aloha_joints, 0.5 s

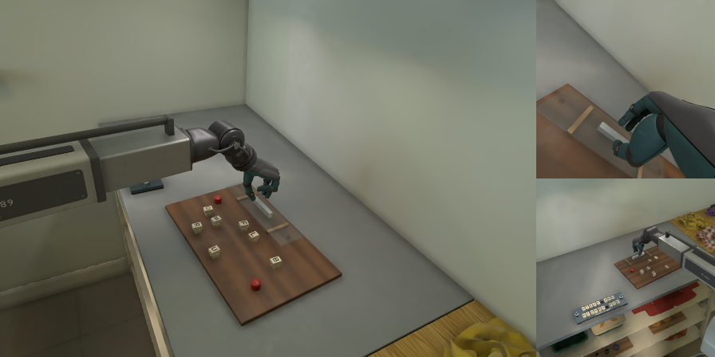R joints 7 88 156 -3 -52 5, 791 -88 74, 0 0 -100, 98 -19 0, 24, tips 15 28 122, 24 67 123, 6 67 123, -8 31 79, -18 32 70. Torso joints 631. Base. Camera 216 -673 654, 60 59 -54, 72 -69 6
[0.129, 1.544, 0.156, -0.047, -0.904, 0.080, 0.26, 0.015, 0.028, 0.122, 0.024, 0.067, 0.123, 0.006, 0.067, 0.123, -0.008, 0.031, 0.079, -0.018, 0.032, 0.070, 0.631, 0.000, 0.000, 0.000]

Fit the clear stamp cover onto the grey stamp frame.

[0.144, 1.544, 0.159, -0.036, -0.903, 0.062, 0.25, 0.015, 0.028, 0.122, 0.024, 0.068, 0.123, 0.007, 0.067, 0.123, -0.008, 0.031, 0.078, -0.018, 0.033, 0.071, 0.631, 0.000, 0.000, 0.000]
